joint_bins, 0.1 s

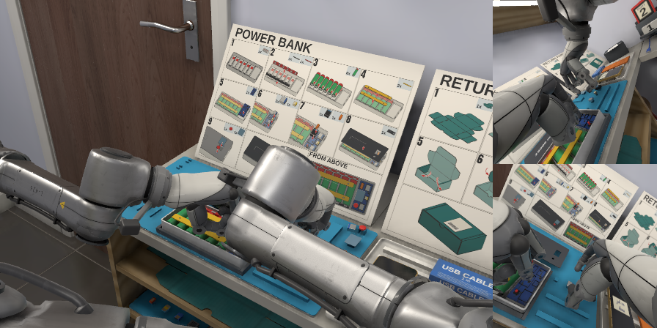R joints 58 58 -74 124 30 -68 89, 620 -143 50, 4 14 -99, 100 5 5, 17, tips 16 27 123, 17 74 123, 7 47 80, -11 43 71. L joints 46 37 -73 118 -5 -49 67, 579 -63 50, 37 -33 -87, -64 58 -50, 0, tips 22 -47 87, 19 -51 134, 6 -47 80, -11 -43 72. Torso joints 651. Base. Camera 65 -489 604, 66 53 -53, 63 -78 0

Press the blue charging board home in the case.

127 126 128 127 126 125 131 42 128 128 128 128 128 128 128 128 128 128 128 128 128 128 128 128 128 128 128 0 128 128 128 128 128 128 128 128 128 128 128 128 128 128 128 128
